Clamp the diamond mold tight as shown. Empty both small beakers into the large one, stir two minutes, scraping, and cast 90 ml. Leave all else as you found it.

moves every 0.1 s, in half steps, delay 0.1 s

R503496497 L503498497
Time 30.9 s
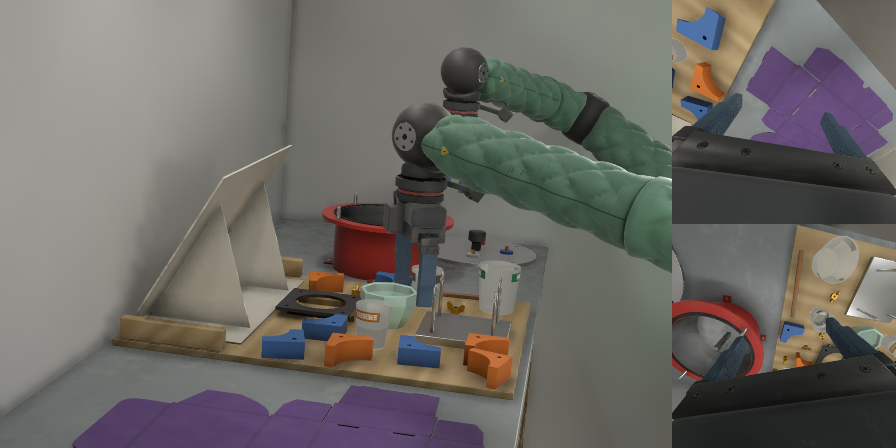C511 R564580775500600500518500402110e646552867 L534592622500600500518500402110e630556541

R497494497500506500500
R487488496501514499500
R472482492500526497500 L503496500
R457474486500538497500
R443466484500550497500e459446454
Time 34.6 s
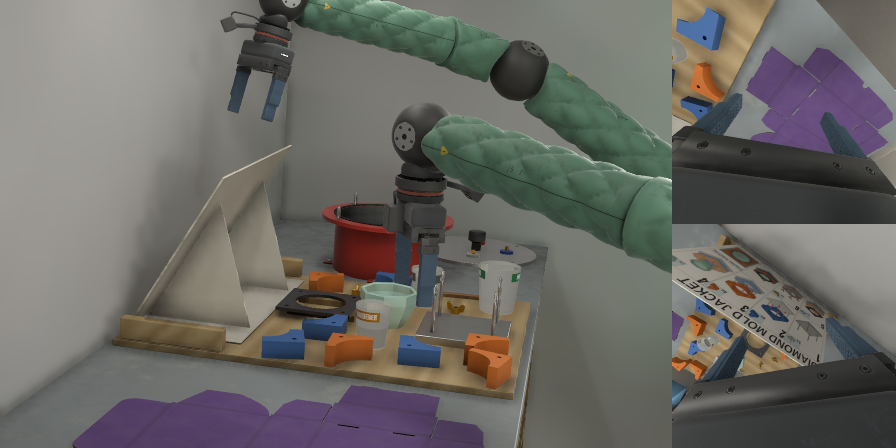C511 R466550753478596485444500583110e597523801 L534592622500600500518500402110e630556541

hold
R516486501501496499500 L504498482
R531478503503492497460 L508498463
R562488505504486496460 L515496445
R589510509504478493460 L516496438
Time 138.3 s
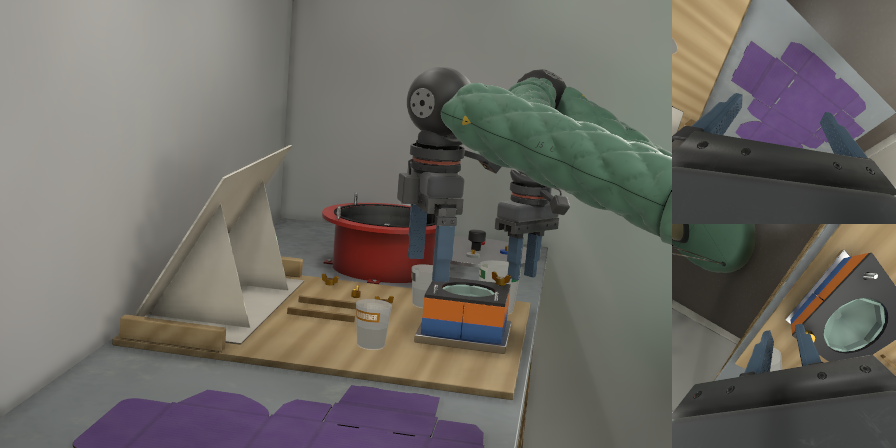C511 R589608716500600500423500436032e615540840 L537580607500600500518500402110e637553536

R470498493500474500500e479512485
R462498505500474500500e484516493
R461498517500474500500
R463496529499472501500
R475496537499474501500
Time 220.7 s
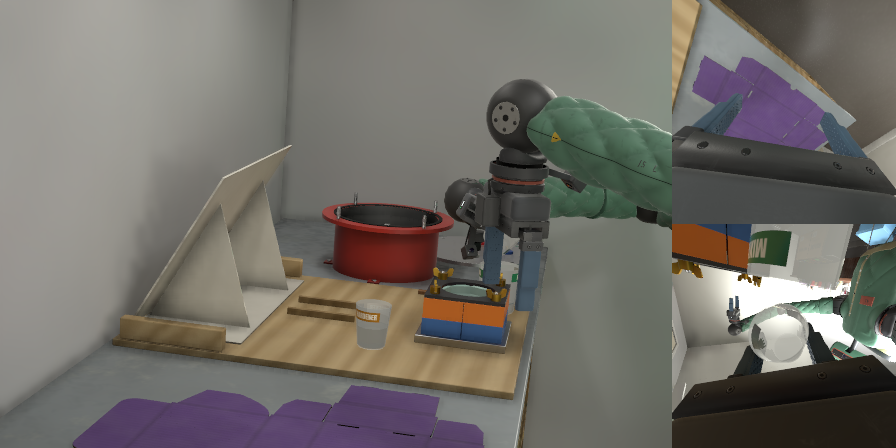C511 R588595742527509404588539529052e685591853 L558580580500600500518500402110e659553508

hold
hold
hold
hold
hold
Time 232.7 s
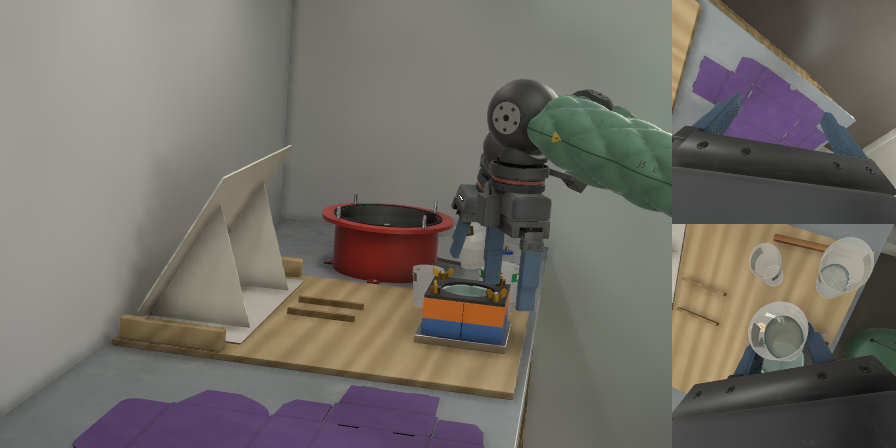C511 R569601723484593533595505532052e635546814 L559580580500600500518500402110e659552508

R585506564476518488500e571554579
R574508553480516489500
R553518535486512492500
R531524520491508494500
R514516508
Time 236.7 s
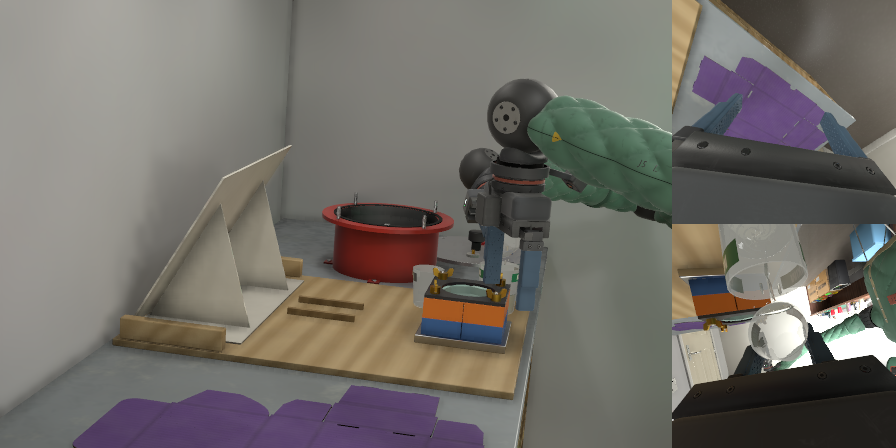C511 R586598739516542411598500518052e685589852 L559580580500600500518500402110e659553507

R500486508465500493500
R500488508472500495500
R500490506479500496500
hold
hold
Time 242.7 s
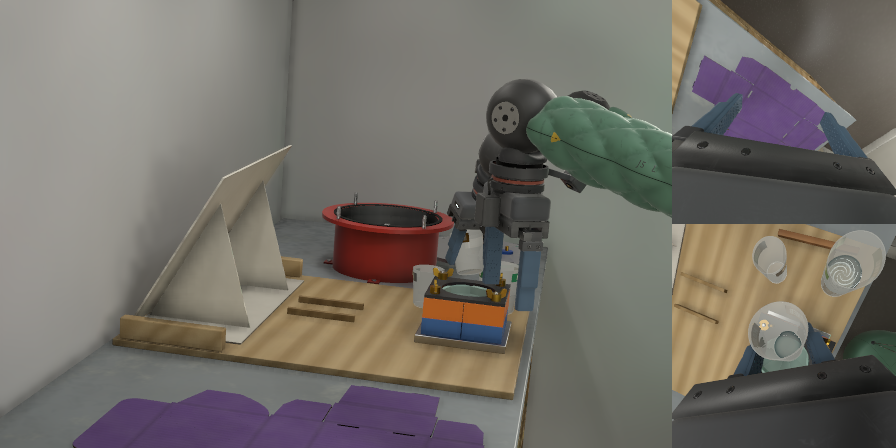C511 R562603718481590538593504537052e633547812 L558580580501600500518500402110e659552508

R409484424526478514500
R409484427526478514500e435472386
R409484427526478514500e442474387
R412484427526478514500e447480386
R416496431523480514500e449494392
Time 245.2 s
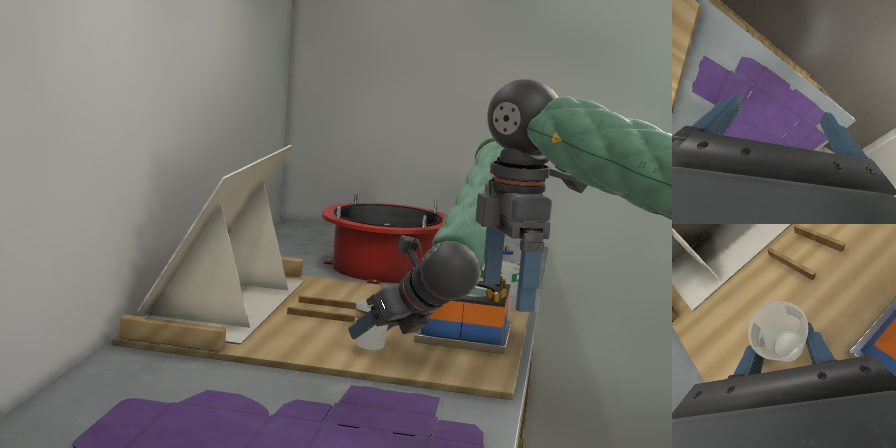C511 R522626687449564558576501565051e602547762 L559580579501600500518500402110e659552507

R501476501 L512506554501532490500
R501454501 L515506562500536489485e458500540
R501422501 L521510579498548484500e458474554
R506400506499500499500 L523510590497556480500e454458570
R509390520494496494500 L525512600494562480500e454438587
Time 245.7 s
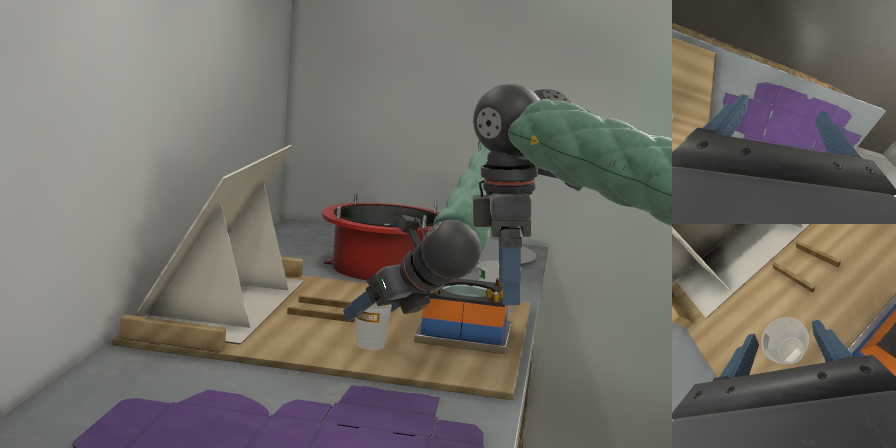C511 R522616687450564558576501565076e604543763 L562583595511599498484500401095e653550514

R513400538487490487460 L524512599491564480500e454438595
R523422565479484479460 L525512603488566480500e456432608
R533452586473480471460 L522514603487566482500e457434618
R536480597470476468460 L519512600486564483500e463436621
R538492601469474464477 L518514596484564485500e464444625
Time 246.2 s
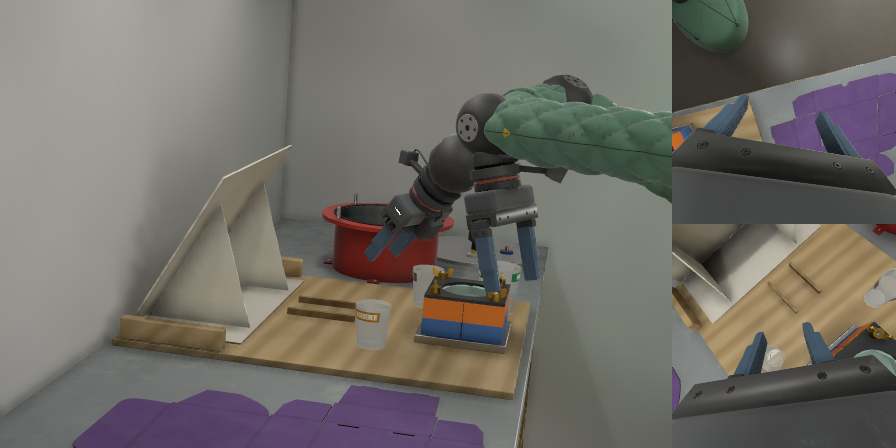C511 R527596701456580540567500574041e616538783 L568587621522595478432499426095e644532538

R541500601471474461500 L518514593483564486500e472446629
R543500601473474459500 L516514595482566490500e471462626
R546498601474472458500 L516510595480566492500e477466626
R546496601476474456500 L515512593480566495500e483470626
R546494601480474455500 L512510596479566496500e484478622
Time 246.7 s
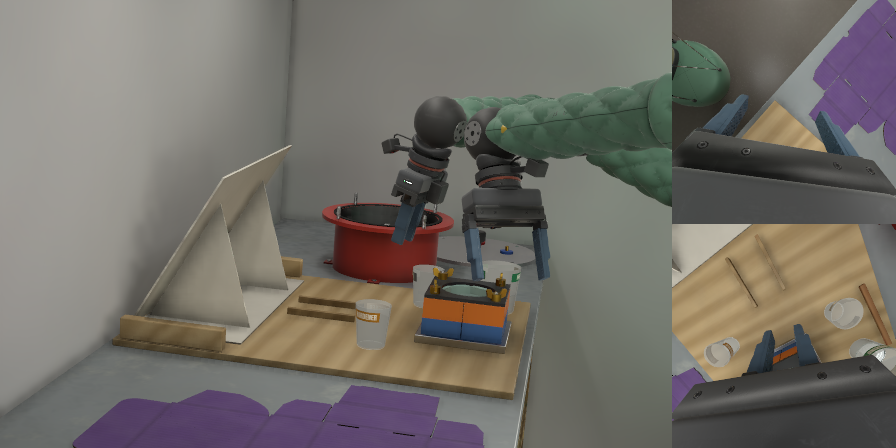C511 R538597728482598509547500588028e632550813 L572591646512587452403500476095e639517568

R548496603483474455500 L511512597477566500500e481494610
R548494606484472453500 L509512599477566503500e483500603
R548496606487474453500 L509512599479566504500e487502596
R543506596490476456500 L509512602480566506500e492502591
R538522582493480462500 L509512602482564510500e498502588
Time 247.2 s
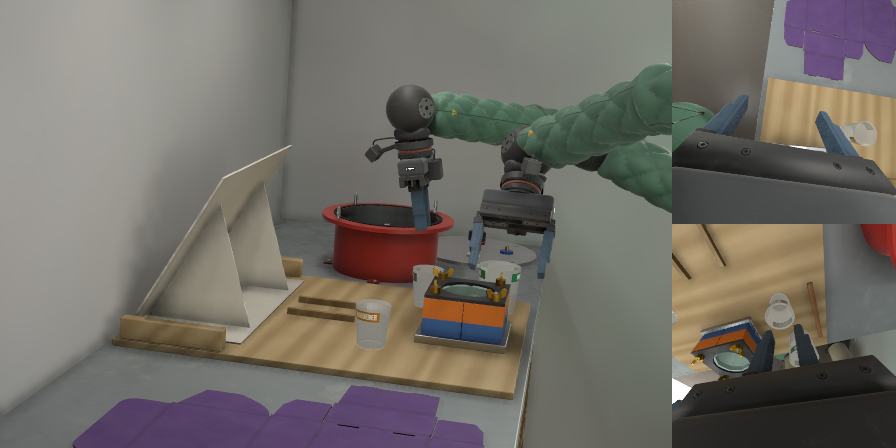C511 R549597755522597494525500597028e642559826 L574594672478576438406500534095e638511595

R530544566495484470500 L508512606482566513500e501500585
R522562546497488480500 L508510609483566514500e496506575
R513572524500492489500 L510510607486566517500e489518560
R506576508 L510510607487564519500e492518557
R503562500501500499500 L510510610490564518500e498512557
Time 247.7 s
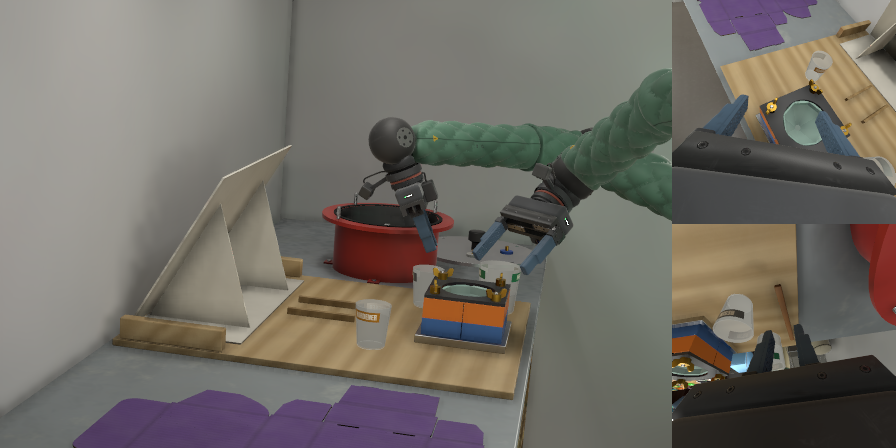C511 R555612769542591494514500599028e645566830 L575598700436561453441500580095e639509613

R504546499 L512510616492566520500e501508557
R504522499 L514510617495568523500e500512548
L515508616497566523500e496516541
L515510613499564521500e490522535
R500496497 L515508605500560520500e486524528
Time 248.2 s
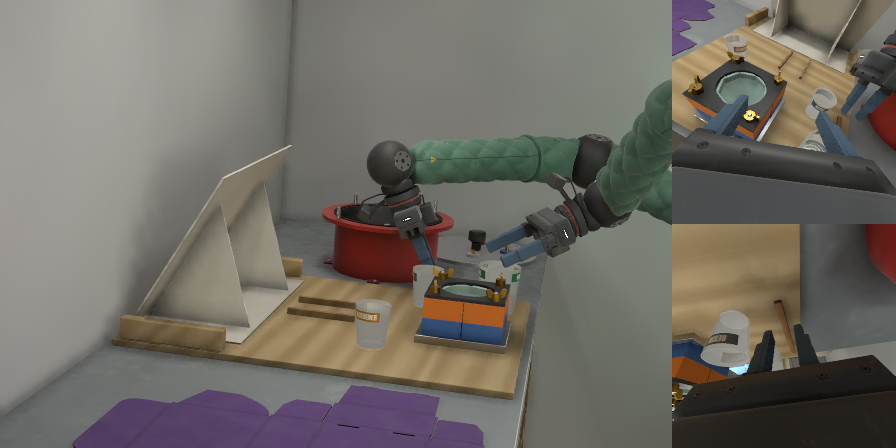C511 R555620769542591494514500599028e645570830 L578601730411545495494500600095e641510624

L515512590503552517500e482530521
L513512572506542514500e480532517
L509516548504528510500e475538512
L504518527503518506500e466550500
L503512511e469544497
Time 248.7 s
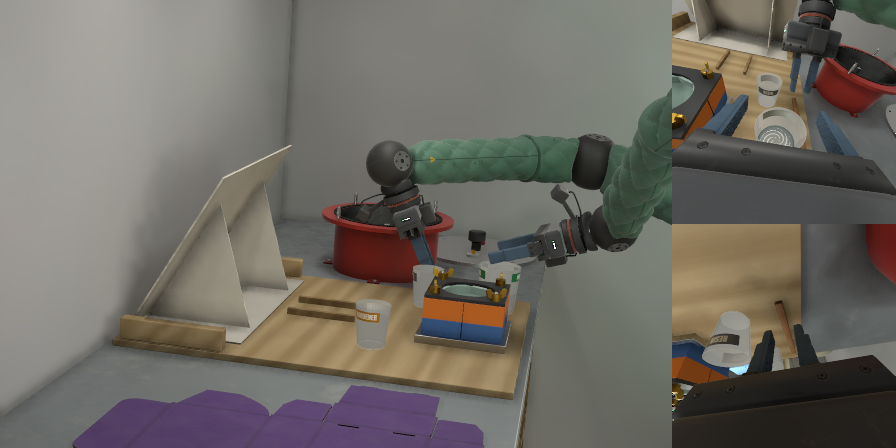C511 R555620769542591494514500599028e644570830 L581606750410534529531501595095e638514629

hold
hold
hold
hold
hold
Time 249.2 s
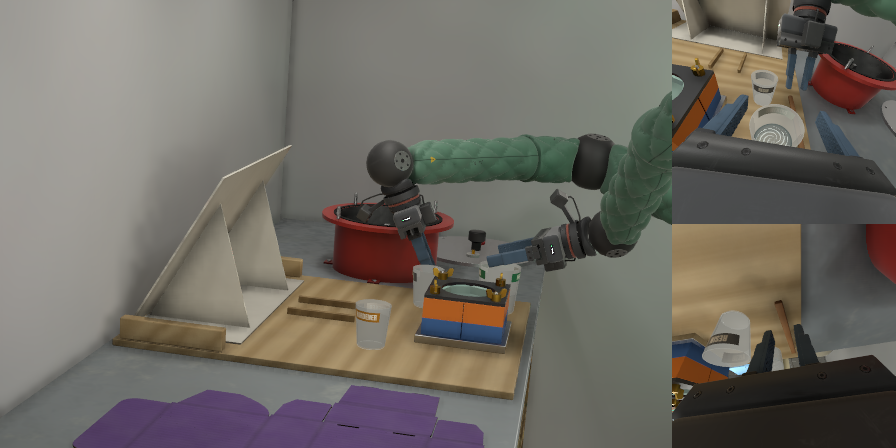C511 R555620769542591494514500599028e644570830 L581607751411533531533500594095e635518628

R503496497 L500498494
R503496494 L500496492
hold
hold
hold
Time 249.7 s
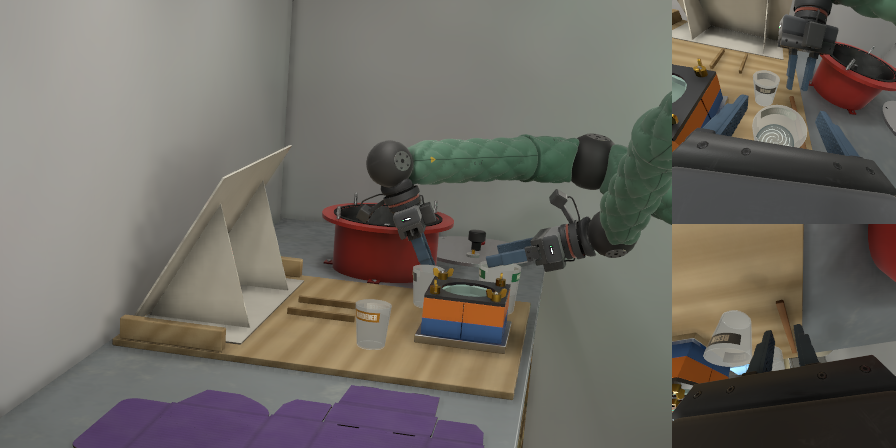C511 R555620768542591494514500599028e644570830 L581607750411533531533500594095e635518627

R503508500 L503516500
R503520500 L501536499e466556503
R503532500 L501556499e449584498
R501534499 L500562497e453582502
R503528497 L503554497500500503500e458580500
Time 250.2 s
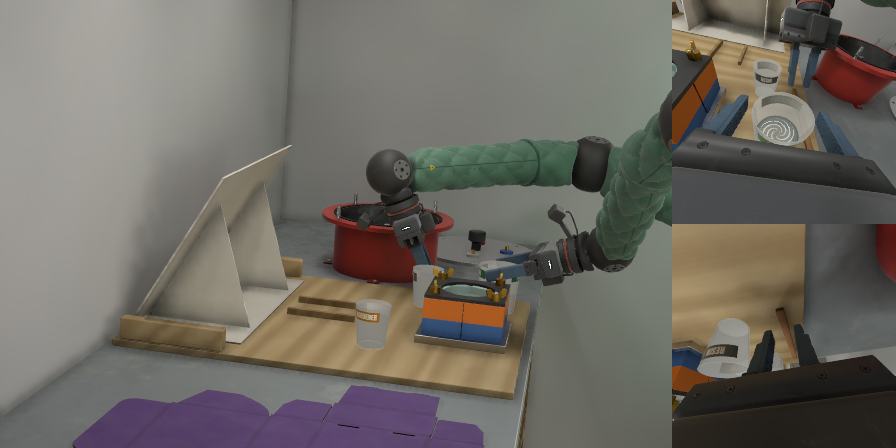C511 R555625768542591494514500599028e644571830 L581616750411533531533500594095e630526626

R504520499499500501472 L504538499500500503469e462578496
R506510500 L504522499e472558495
R504504499
hold
hold
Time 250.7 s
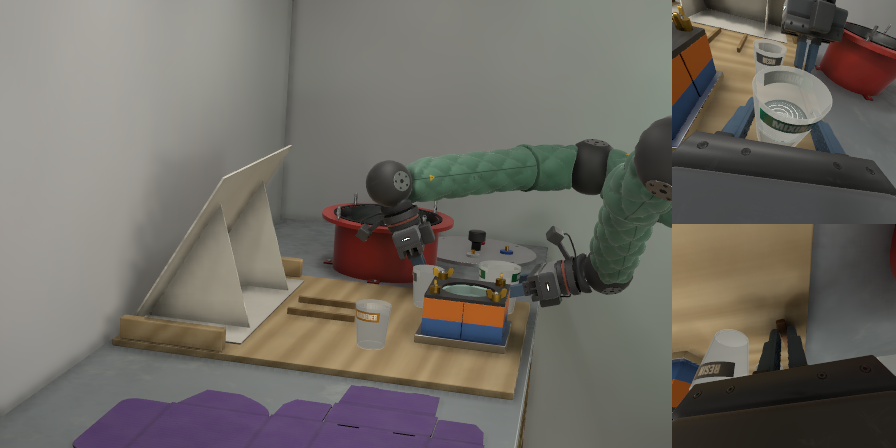C511 R555630768542591494514500599011e645572831 L581623750411532531533500594069e623539625

hold
L501498499500500500495
hold
hold
R503478500
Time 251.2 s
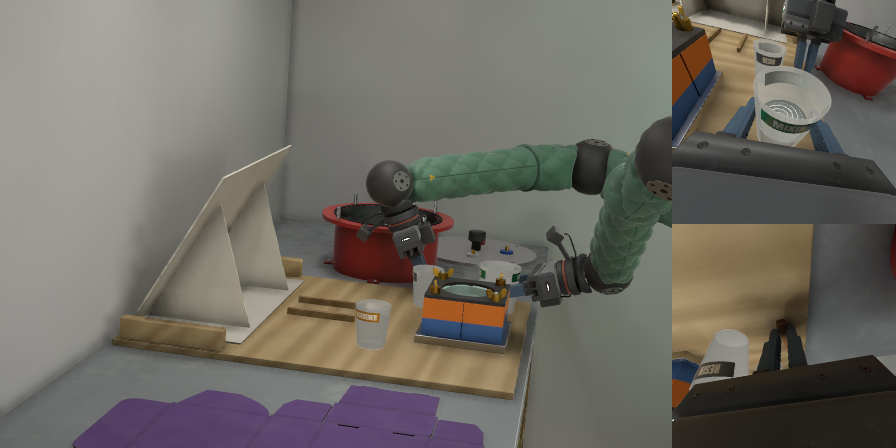C511 R555630768542591494514500599011e644573831 L581623750411532531533500594068e623539625

R504454499499498501500
R507422496497486511500
R511406494496474521500
R515410493495464528500e524482512
R515422493493456533500
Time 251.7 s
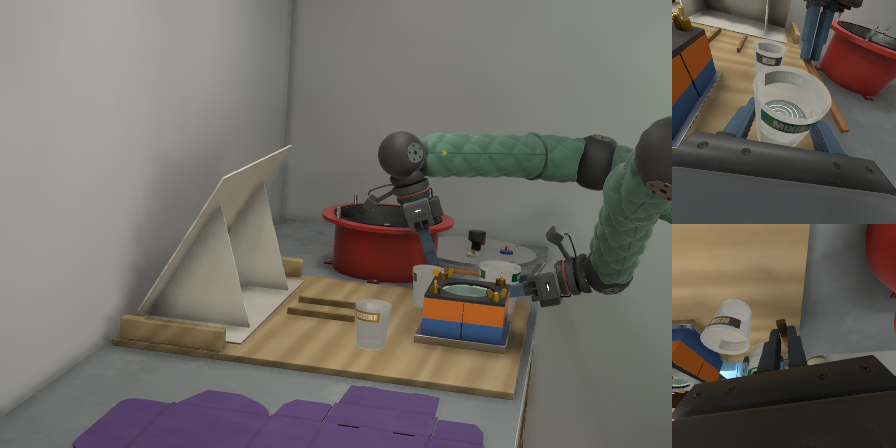C511 R556615768533594496501503600011e647570832 L581623750411532531533500594068e623539625

R515436490493454535500
R515444490493452538500
R517450489493452538500
R517454489492452537500
R517458486486454534500
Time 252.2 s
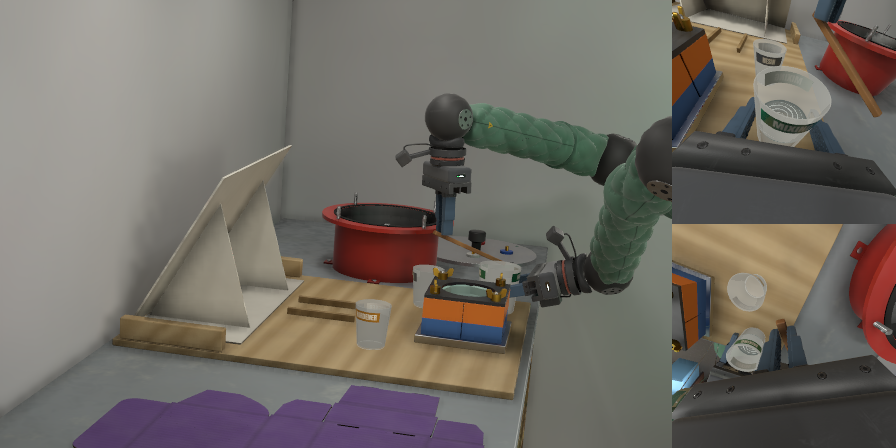C511 R560600766501600498459502591011e658570839 L581623750411532531533500594068e623539625

R518458484482454533500
R520458483478452531500
R521460481475452529500
R522458480471452524500
R524458479471452521500
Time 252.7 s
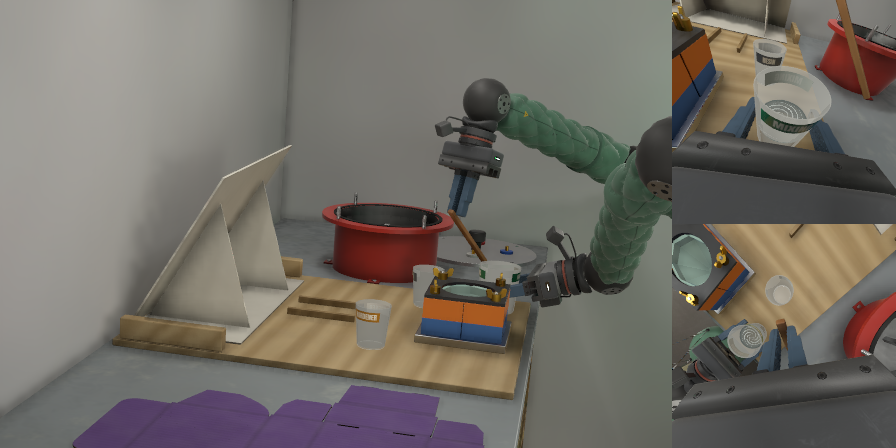C511 R565590762479595476425500566011e670577846 L581623750411532531533500594068e623539625

R525456480468452519500
R527456479466452517500
R529456479463452512500
R532456478462454507500
R534454480460452503500e504504501
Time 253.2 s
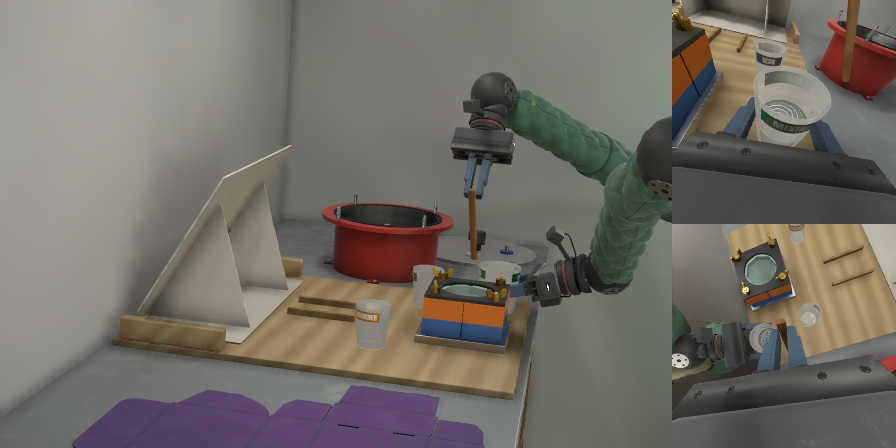C511 R571580757484579441404502528011e679582850 L581623750411532531533500594068e623539625

R535456481462452499500e496498499
R534460483463454498500e490494496
R531464486466458497500
R528468488470464499500
R527476490473468499500
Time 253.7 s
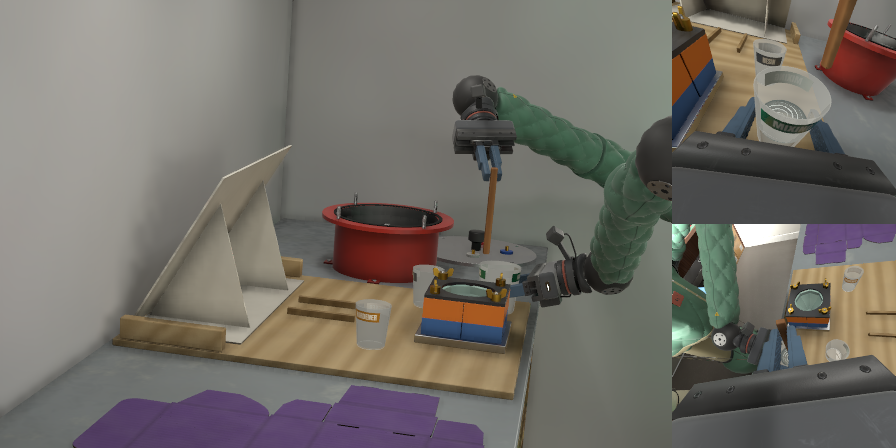C511 R579570753513555418401504488011e679582850 L581623750411532531533500594068e623539625

R525482491476470499500
R525488491476470499500
R518500493482478499500
R513512496487486499500
R508512497494492500500
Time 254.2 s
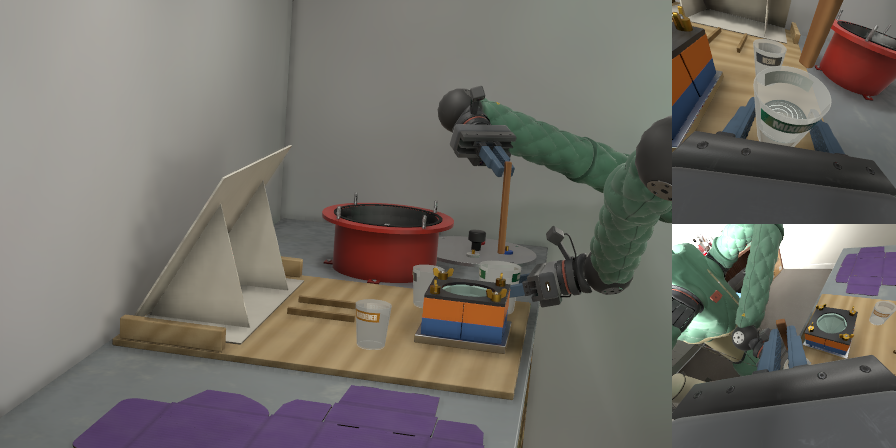C511 R584569752533539414406500465011e676583849 L581623750411532531533500594068e623539625

hold
hold
hold
R501512499
R501528499
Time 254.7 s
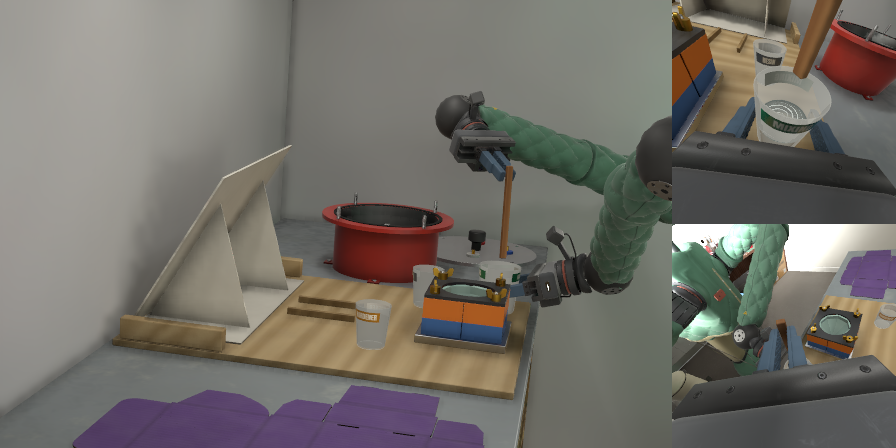C511 R584570751535537414407500462011e676583849 L581623750411532531533500594068e623539625

R501550499
R503560497
R503566497
R503564497501502501500
R501550499
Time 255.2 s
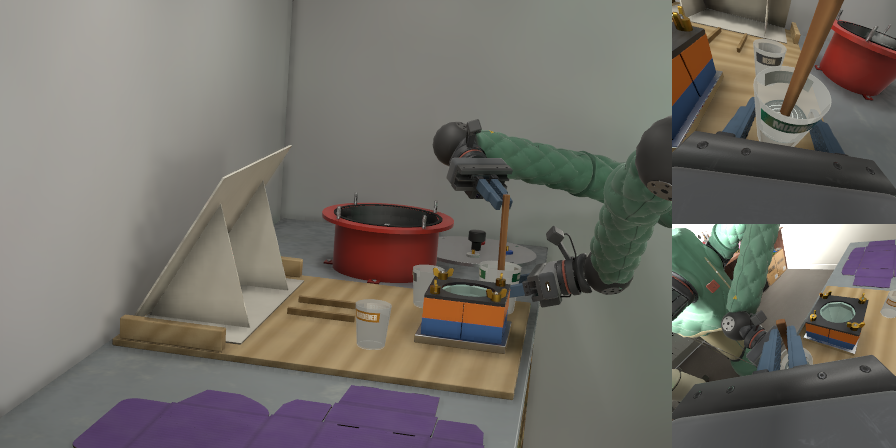C511 R584585751535537414407500463011e678586850 L581623750411532531533500594068e623539625

R503534500
R504516499
R503502497
hold
hold
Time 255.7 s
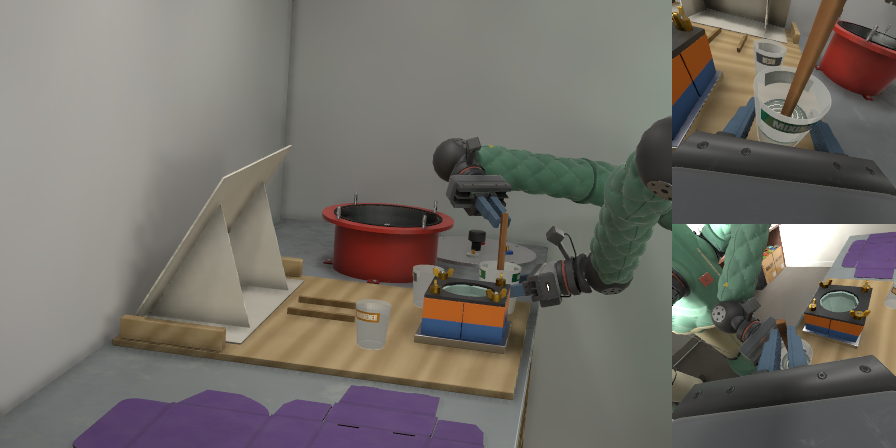C511 R584592751534538414407500463011e679588851 L581623750411532531533500594068e623539625

R503498500
R503502500
R503504500500498500500
R503506497
R503506497
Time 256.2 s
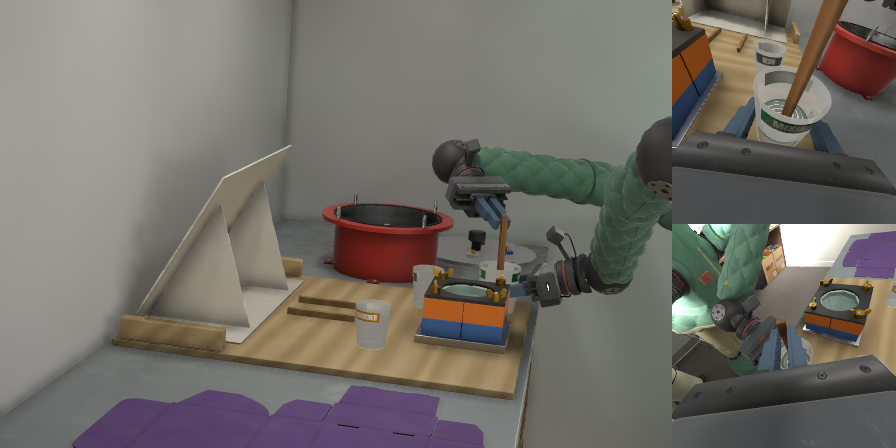C511 R584593751534538414407500463011e679588851 L581623750411532531533500594068e623539625

R503506497
R501506499
R503496497 L501496499
hold
hold
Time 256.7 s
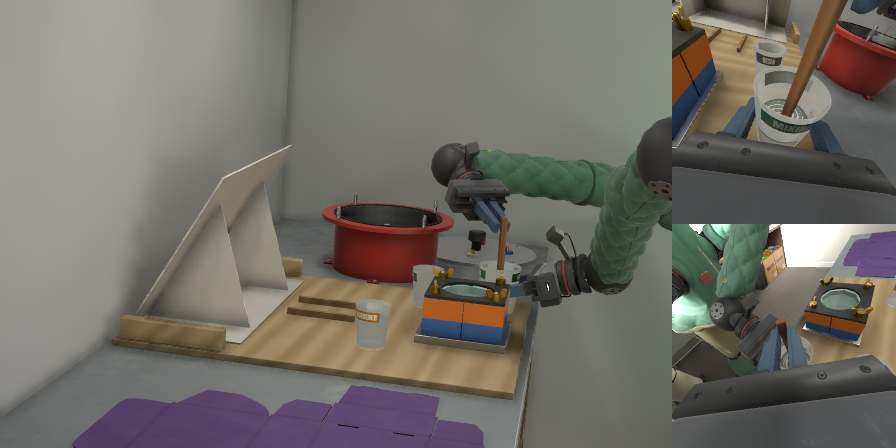C511 R584594751535537414407500463011e679588851 L581623750411532531533500594068e623539625

hold
hold
hold
hold
R521496498497500500500
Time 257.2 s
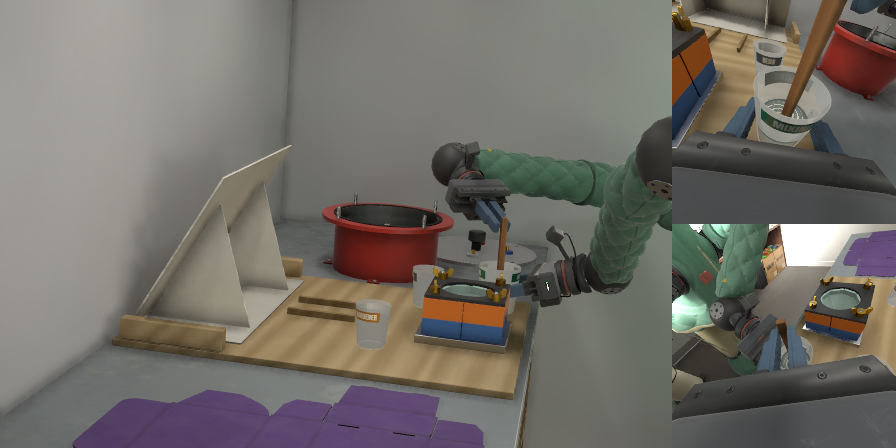C511 R584594751535538414407500462011e679588851 L581623750411532531533500594068e623539625

R537496494
R528496463 L504496499
R499496435
R456496459
R427498512
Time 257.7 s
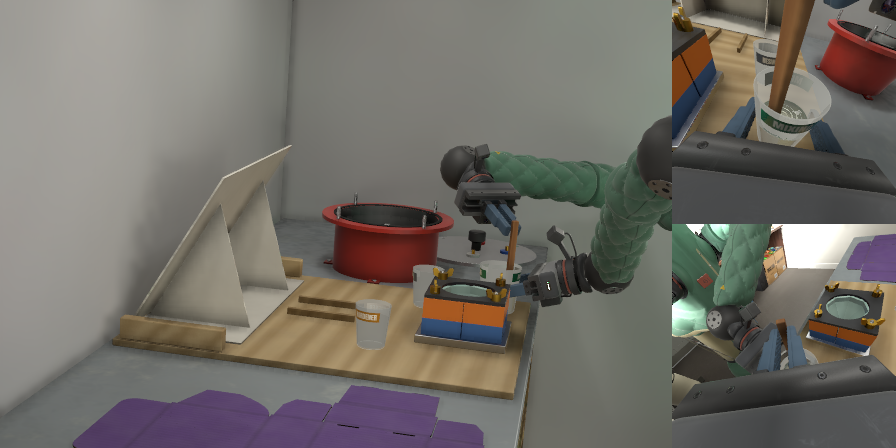C511 R587594743535537414407499462011e679588851 L581623749411532531533501594068e623539624

R444498563
R485496584
R539496572
R574496533
R579496479
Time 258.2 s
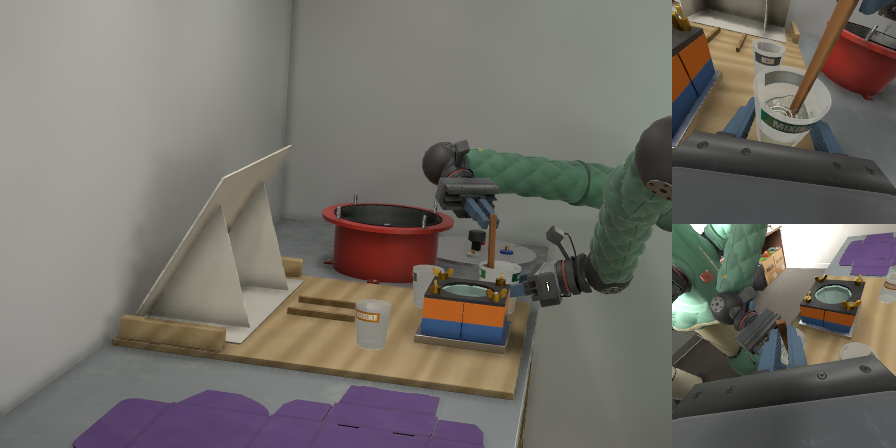C511 R582594758534536413407499463011e678589850 L581623750411532531533500594068e623539625

R557496433
R509496411
R465498421e432480475
R432498472e430476474
R425496528
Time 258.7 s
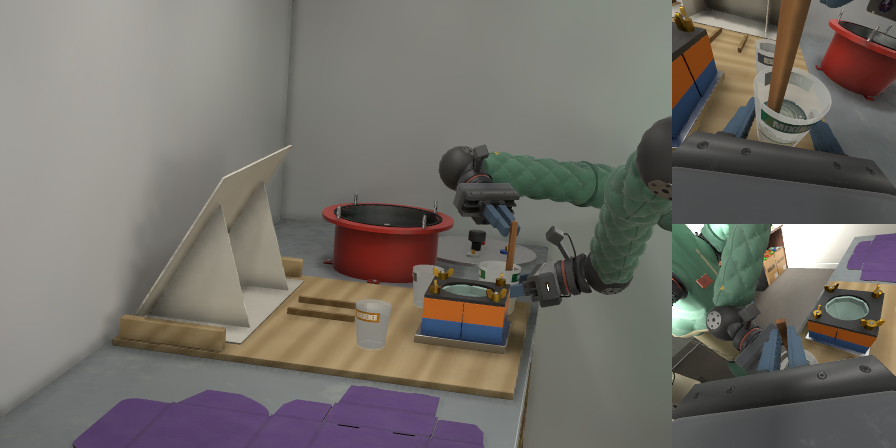C511 R586594743535537414408500462011e678589850 L581623749411532531533500594068e623539624

R454496573
R497496586
R550496560
R579496519
R575496464
